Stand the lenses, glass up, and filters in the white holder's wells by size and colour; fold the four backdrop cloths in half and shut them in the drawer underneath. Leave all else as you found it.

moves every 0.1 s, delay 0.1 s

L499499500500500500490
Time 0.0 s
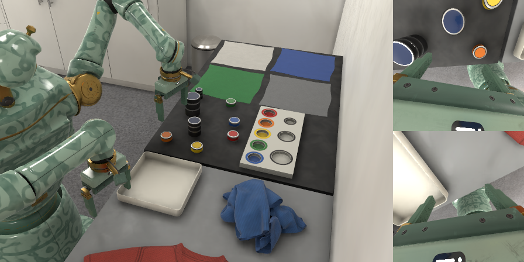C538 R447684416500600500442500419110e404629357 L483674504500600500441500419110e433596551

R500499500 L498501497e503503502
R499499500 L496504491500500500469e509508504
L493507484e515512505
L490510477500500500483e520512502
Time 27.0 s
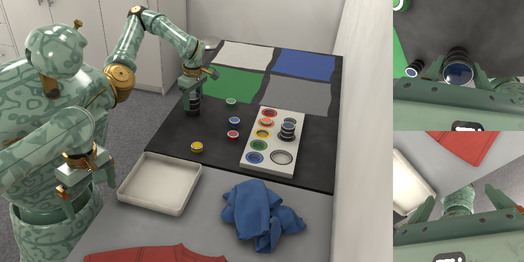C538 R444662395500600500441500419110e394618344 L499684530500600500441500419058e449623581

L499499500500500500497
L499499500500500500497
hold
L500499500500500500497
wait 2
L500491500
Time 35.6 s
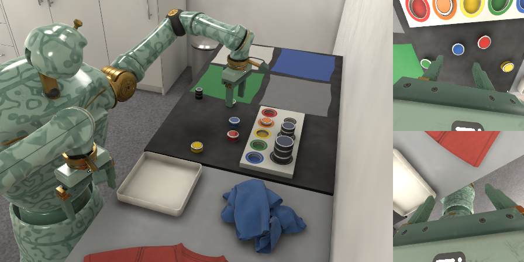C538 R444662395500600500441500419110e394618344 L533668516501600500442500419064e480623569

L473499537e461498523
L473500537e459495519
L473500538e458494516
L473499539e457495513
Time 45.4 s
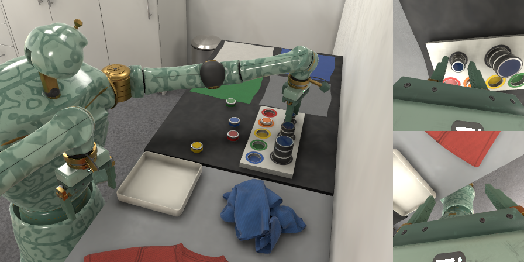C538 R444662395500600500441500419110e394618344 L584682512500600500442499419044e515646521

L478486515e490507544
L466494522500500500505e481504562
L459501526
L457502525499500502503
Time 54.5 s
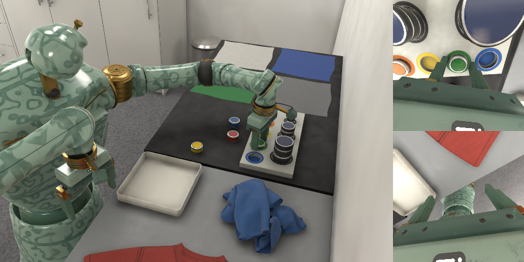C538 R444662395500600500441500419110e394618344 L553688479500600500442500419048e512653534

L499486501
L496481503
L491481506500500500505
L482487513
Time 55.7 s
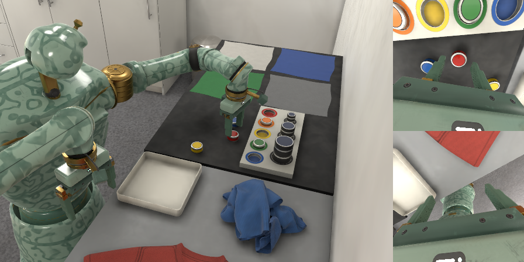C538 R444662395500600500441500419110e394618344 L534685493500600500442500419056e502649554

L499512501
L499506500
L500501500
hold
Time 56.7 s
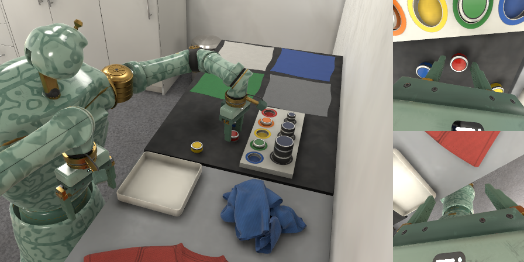C538 R444662395500600500441500419110e394618344 L534689493500600500442500419056e501651555

hold
L500499501500500500497
L500499501
L499499500500500500497
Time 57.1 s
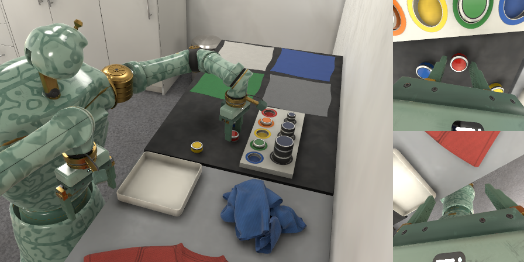C538 R444662395500600500441500419110e394618344 L534689493500600500442500419050e501651555

hold
L500499500500500499497
hold
L499500501500500500497
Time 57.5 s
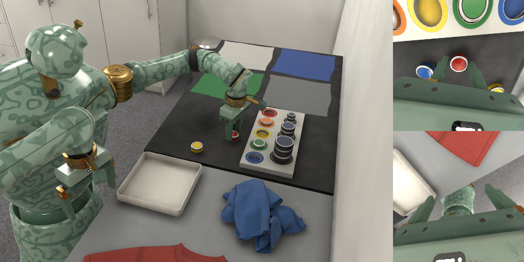C538 R444662395500600500441500419110e394618344 L534689493500600500442500419044e501651555

hold
L499499500500500500497
L500499500
L500499500500500500497
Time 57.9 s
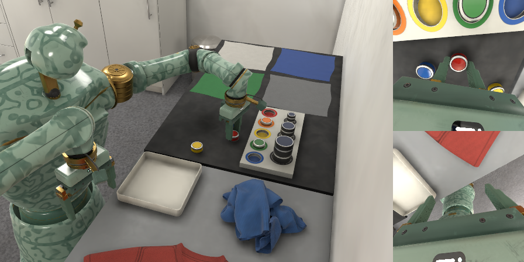C538 R444662395500600500441500419110e394618344 L533689493500600500442500419038e501651555

hold
L499500500500500500497
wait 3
L500493500
L500485501
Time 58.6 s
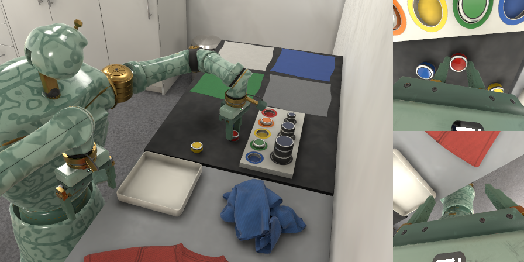C538 R444662395500600500441500419110e394618344 L534689493500600500442500419037e501651555

L501478502
L505476505
L514482513
L522491521
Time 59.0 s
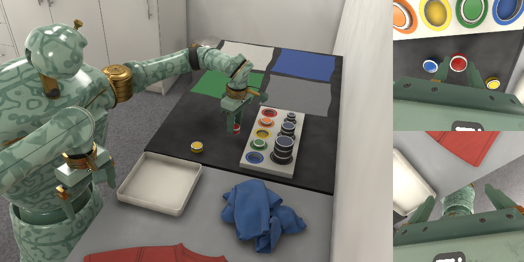C538 R444662395500600500441500419110e394618344 L535680494500600500442500419037e501648554

L527496526
L529498527
L530499527
L530500528
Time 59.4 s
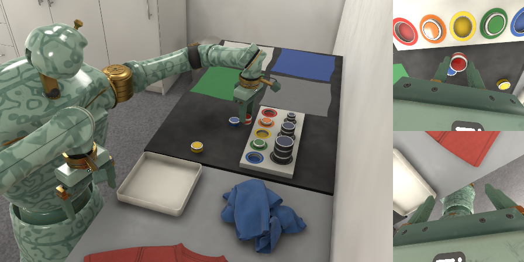C538 R444662395500600500441500419110e394618344 L547679506500600500442499419037e501648555

L530500528
L530499528
L528499527
L525500523
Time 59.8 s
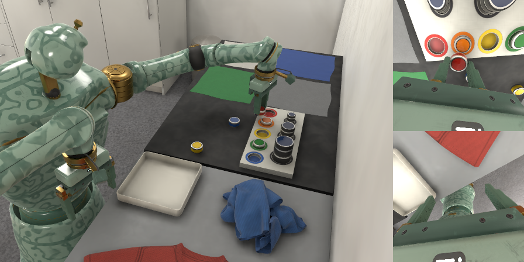C538 R444662395500600500441500419110e394618344 L559679517499600500442499419037e502648553

L519503518
L513507512
L506509506
L502509502
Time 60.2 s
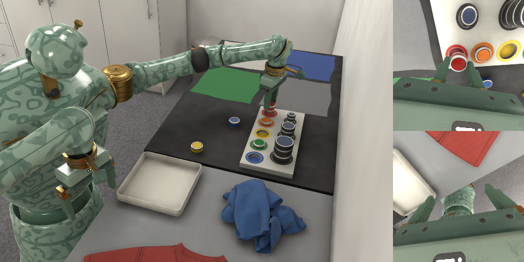C538 R444662395500600500441500419110e394618344 L568681525499600500442499419037e504650550

L500505501
hold
L499500500
hold
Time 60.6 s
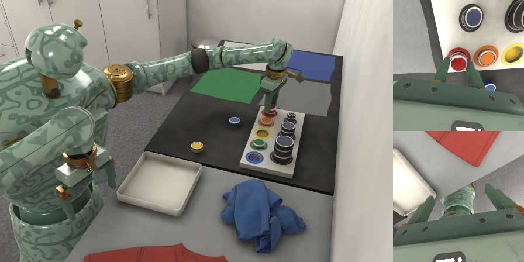C538 R444662395500600500441500419110e394618344 L568683525500600500442500419037e504650550

hold
L499500500
L498502500
L498503500
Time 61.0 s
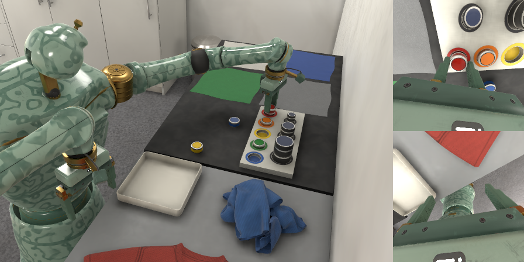C538 R444662395500600500441500419110e394618344 L568684525500600500442500419037e504650550

L499502501
L499503500
L499504500
L500504500
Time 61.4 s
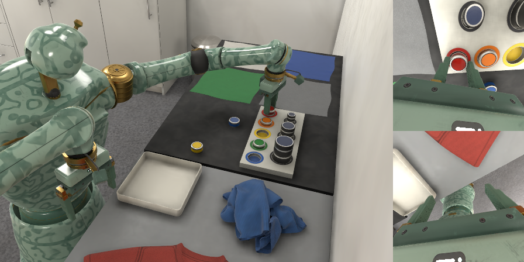C538 R444662395500600500441500419110e394618344 L568686525500600500442500419037e503651551

L500504500
L499504500
hold
L499500500
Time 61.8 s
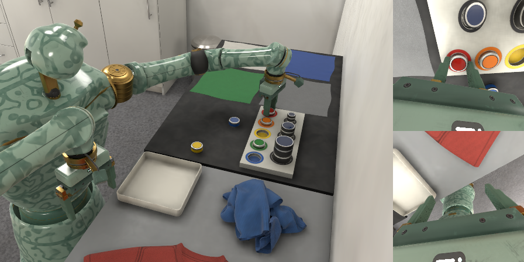C538 R444662395500600500441500419110e394618344 L568687525500600500442500419037e503652552

hold
hold
L500500500500500500511
hold
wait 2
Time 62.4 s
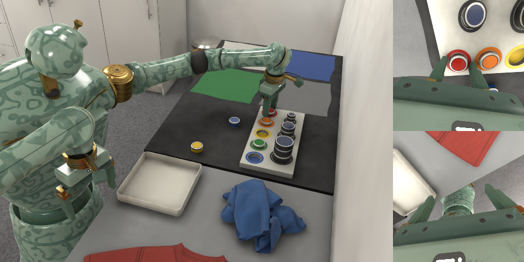C538 R444662395500600500441500419110e394618344 L568688525500600500442500419048e503652551

hold
hold
L499493500
L499485500
L495481499
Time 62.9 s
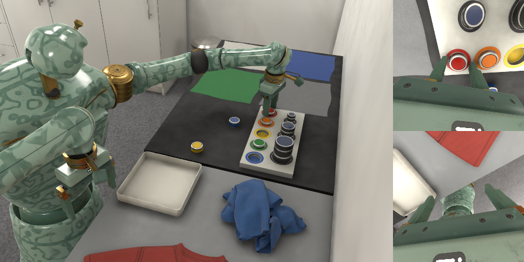C538 R444662395500600500441500419110e394618344 L568686525500600500442500419048e503651551

L488481496500500500504
L477487492
L468495488500500500503
L462499487
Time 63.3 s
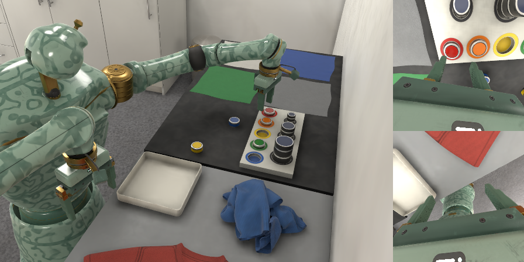C538 R444662395500600500441500419110e394618344 L559679521501600500442501419054e500649556

L461500486
L461500486
L462501486499500502504
L468505489
